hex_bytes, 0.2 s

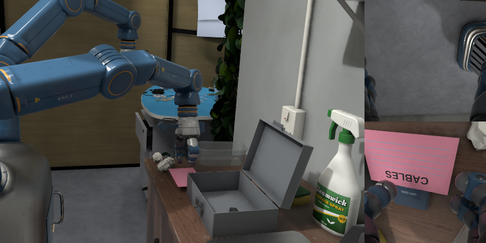R 36 387 1066, 6 97 -25, -23 26 94, 60, tips 0 -42 116, 15 40 117, -15 40 117. L -198 235 1480, 0 100 0, 24 0 -97, 115, tips 0 72 116, 15 -71 117, -15 -71 117. Camera 449, 1 26 97, 100 -5 0

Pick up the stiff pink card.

81B8358B18008008007AF800800800800800800800800800800800800800800800000800800800800800800800800800
